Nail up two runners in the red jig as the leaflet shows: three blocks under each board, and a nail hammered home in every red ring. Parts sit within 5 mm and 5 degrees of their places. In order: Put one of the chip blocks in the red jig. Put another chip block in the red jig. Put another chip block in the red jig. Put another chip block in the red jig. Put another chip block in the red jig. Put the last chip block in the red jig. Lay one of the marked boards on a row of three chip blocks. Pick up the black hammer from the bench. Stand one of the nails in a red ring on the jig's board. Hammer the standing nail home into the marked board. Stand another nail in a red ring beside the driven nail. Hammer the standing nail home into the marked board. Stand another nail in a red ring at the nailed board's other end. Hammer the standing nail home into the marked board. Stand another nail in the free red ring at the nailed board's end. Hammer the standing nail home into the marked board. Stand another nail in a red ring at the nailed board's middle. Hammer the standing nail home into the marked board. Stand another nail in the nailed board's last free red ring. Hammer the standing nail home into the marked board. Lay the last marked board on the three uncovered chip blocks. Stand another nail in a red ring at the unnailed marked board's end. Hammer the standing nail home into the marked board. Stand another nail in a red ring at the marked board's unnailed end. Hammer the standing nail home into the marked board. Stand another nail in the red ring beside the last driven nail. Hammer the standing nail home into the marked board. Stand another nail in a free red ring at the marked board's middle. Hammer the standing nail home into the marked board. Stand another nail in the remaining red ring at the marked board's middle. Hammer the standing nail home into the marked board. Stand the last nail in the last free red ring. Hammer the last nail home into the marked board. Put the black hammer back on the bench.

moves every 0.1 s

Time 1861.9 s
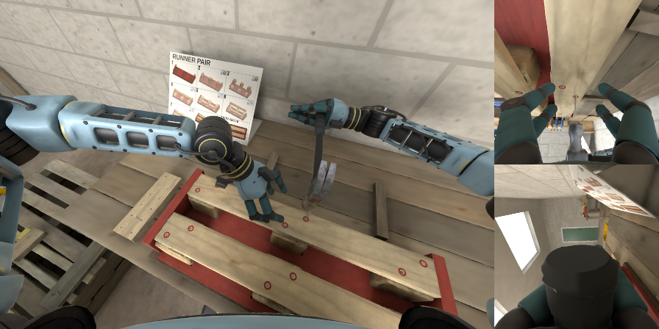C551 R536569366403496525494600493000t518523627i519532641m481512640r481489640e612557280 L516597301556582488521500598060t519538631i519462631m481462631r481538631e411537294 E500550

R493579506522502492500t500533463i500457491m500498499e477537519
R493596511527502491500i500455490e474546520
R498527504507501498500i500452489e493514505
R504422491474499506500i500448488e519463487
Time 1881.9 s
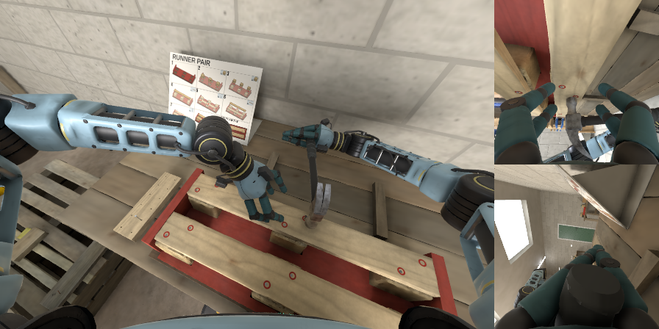C551 R535600368403496523500599514000t518523627i519532641m481512640r481489640e602570285 L516597301556582488521500598060t519538631i519462631m481462631r481538631e411536294 E500550

R519331513446497513500m500499500e521421496 Le500500500
R522319513440496515500m500499500e508419499
R507427503472499506500m500489498e504469499
R490564491518503494500m500490498e499527500
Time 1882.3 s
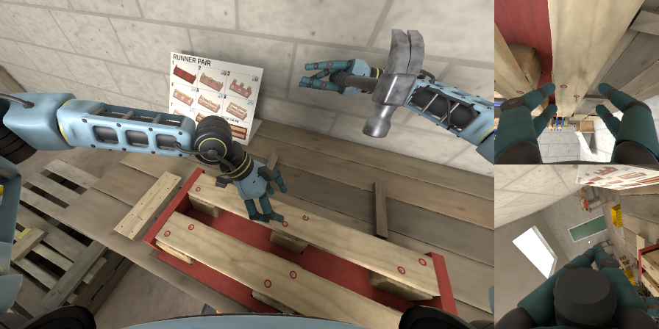C551 R541549373402496522488592462000t518522627i519531641m481516641r481490640e609547285 L516597302557582488521500598060t519538631i519462631m481462631r481538631e412536295 E500550

R478668484552505485500m500491498e488576504
R477680481559506484500t501533462m500498500e474585506
R491569489523503493500e491533501 Le500504500
R506432501477499505500e513467496
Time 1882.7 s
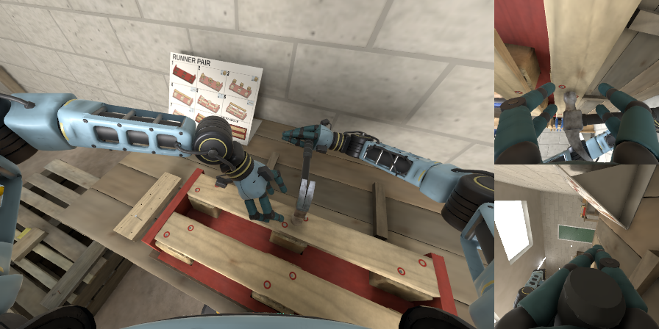C551 R535600368403496524499599514000t519522627i519532641m481510640r481487640e603570285 L516598301556582488521500598060t519538631i519462631m481462631r481538631e411536294 E500550

R520331512446496513500e520421496 Le498505500
R522319512441495515500m500501500e507420502
R508429502477497506500t500534462i500472496m500493499e501467501
R490564491522502494500i500473497m500492499e497527502
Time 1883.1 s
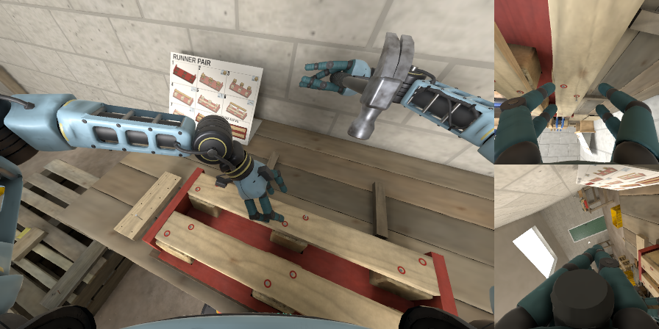C551 R541550372403496522488592463000t519523627i519533641m481516641r481489640e609547285 L516597301557582488521500598060t519538631i519462631m481462631r481538631e412536295 E500550

R477667484555505486500i500469496m500491498e487577503
R477677481559506484500t500530465i500462496m500495499e475587505
R491567490523504494500t500529466i500458495m500499500e492533500
R505446501481500503500i500455493m500499500e512471496
